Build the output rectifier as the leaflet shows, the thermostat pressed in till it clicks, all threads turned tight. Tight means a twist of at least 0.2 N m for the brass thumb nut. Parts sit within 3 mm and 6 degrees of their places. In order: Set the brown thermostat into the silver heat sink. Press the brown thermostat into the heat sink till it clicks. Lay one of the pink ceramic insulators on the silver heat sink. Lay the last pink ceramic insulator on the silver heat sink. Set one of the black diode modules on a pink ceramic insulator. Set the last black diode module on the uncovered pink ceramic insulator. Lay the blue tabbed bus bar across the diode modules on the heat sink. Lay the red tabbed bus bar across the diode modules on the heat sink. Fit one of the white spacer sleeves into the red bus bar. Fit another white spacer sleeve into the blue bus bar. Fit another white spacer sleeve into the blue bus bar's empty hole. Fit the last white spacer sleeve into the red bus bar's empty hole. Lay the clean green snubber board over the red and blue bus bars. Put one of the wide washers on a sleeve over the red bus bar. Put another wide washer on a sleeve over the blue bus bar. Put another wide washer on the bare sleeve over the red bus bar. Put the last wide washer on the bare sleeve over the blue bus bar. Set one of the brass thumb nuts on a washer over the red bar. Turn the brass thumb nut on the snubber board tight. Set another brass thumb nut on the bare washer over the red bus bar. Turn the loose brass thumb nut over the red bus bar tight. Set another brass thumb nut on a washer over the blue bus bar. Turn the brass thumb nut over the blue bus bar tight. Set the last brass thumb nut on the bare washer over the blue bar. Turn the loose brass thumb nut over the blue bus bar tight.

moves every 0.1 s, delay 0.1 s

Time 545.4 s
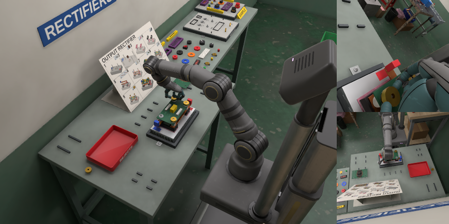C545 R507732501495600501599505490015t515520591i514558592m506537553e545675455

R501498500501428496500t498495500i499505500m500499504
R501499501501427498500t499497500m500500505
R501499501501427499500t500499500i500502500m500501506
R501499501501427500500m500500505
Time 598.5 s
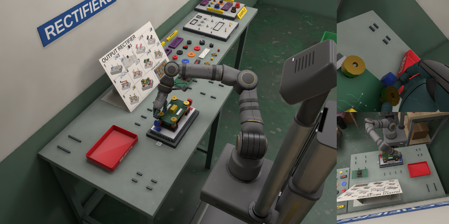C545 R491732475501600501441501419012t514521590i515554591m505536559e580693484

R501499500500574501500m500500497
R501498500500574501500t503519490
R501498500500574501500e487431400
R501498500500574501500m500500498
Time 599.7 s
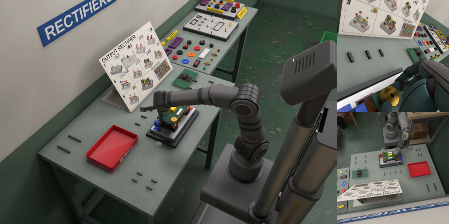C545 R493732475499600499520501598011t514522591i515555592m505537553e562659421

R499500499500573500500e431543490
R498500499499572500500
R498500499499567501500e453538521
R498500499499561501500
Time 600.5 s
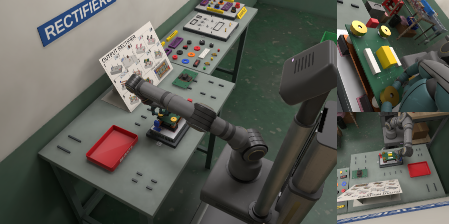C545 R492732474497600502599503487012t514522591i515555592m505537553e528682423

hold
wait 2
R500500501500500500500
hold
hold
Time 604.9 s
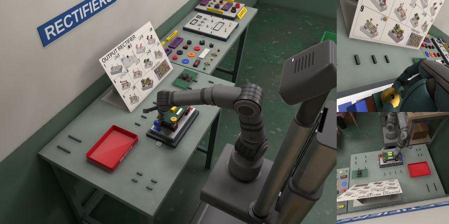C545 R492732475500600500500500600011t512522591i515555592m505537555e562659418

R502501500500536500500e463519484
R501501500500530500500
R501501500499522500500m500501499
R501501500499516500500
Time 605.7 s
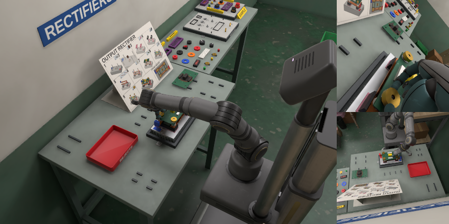C545 R492732475499600500555500583012t509522591i515555592m505538553e545668410

hold
hold
hold
hold
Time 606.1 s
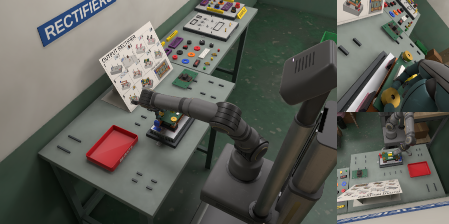C545 R492732475499600501554500584012t510522591i515555592m505538553e545668410

Rt508517492i503484491
Rt503507497i501493497
R501499500t500499500i500501500
hold
Rt499498500i499502500
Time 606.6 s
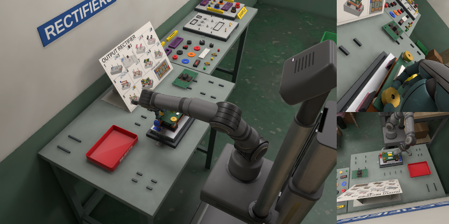C545 R492732475499600501554500584013t510522591i515556592m505538553e545668410

Rt500497500i500502500
Rt499494500i499506500m500500501
R500500501t501491499i499509499m500499504
Rt502495499m500500505
Rt503498499i499504499m500500505
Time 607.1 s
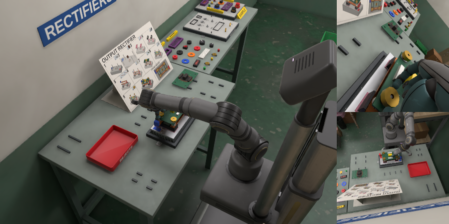C545 R492732475499600501554500584019t510517591i515560593m505538553e545668410

R500497501499498499500m500500505
R500481501495489493500m500500504
R500460501490477487500t501500500m500499504
R504440498488463487500e532478522
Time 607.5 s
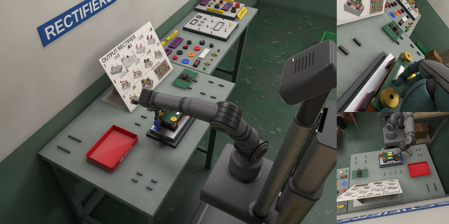C545 R492731475500600500553500585025t512514590i513565591m505537559e545668410

R510431495490454493500e559469532
R516443493496456503500
R517465494502463510500e590479565
R515483494505470514500e585496574
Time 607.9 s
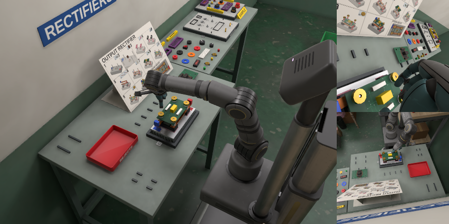C545 R495709473514599492507507600025t513514590i513565591m505536562e562659420

R509491495505479513500
hold
R501497499501496503500
hold
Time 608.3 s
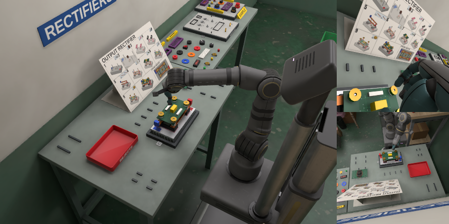C545 R499705472501600500478500598025t513514590i513565591m505536562e585658440

hold
hold
hold
hold
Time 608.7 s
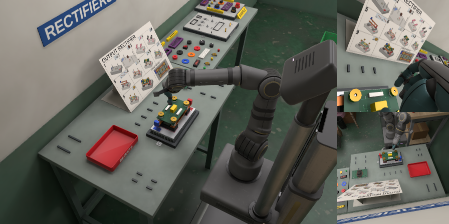C545 R499704471500600500477500597025t513514590i513565591m505536562e586658440

hold
hold
hold
hold
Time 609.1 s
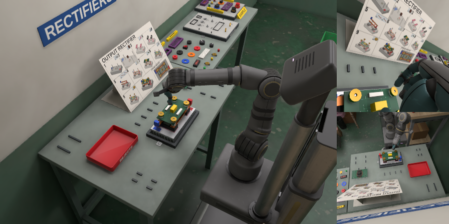C545 R499704471500600500477500597025t513514590i513565591m505536562e586658440

done
